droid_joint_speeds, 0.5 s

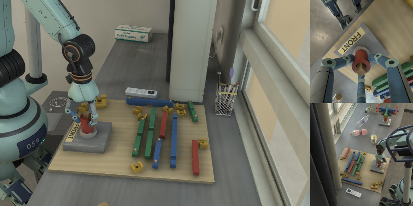R joints -4 -4 134 -2 40 -32, 291 22 903, -1 -1 -100, 80 60 -1, 39, tips 0 -27 146, 24 13 146, -25 14 146. Torso joints 186. Base. Camera 801 -591 1466, -33 77 -54, 91 41 3

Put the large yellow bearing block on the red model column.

[0.00, 0.00, 0.00, 0.00, 0.00, 0.00, 0.45, 0.000, -0.036, 0.000, 0.030, 0.020, 0.000, -0.028, 0.018, 0.000, 0.000, 0.000, 0.000, 0.000]
